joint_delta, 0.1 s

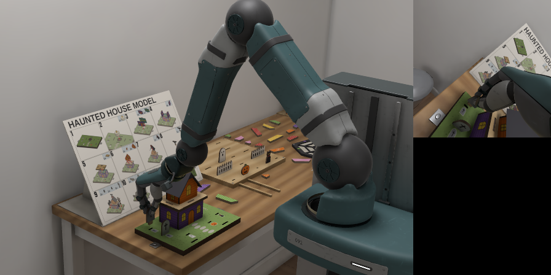R joints 92 39 123 -24 -7, 56 -518 874, -7 -9 -99, 7 -99 8, 0, tips 15 39 124, 21 54 125, 4 53 126. Torso joints 674. Base. Camera 1116 485 1620, -74 -58 -35, -62 78 3

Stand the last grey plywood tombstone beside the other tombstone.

R501515496489499500t501509497i499495499m500496498 B500500500
